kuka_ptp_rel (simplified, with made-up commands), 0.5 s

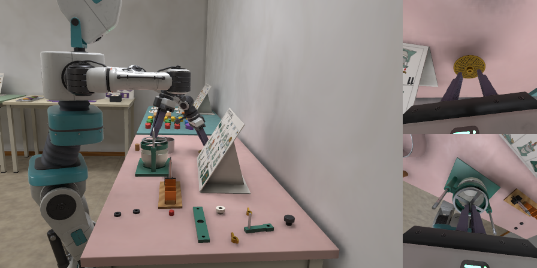R joints 90 19 -92 94 -71 94 73, 356 -41 158, -34 -2 -94, 5 -100 0, 8. L joints 91 9 -123 55 88 -42 49, 698 99 44, 47 -5 -88, 10 99 0, 46. Torso joints 383. Base. Camera -62 -1310 474, 45 87 -23, 89 -45 4

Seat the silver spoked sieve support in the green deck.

R: PTP_REL {A1 -0.99, A2 0.08, A3 -0.66, A4 0.52, A5 -1.39, A6 -1.21, A7 -0.43}
R: GRIP(0.3)
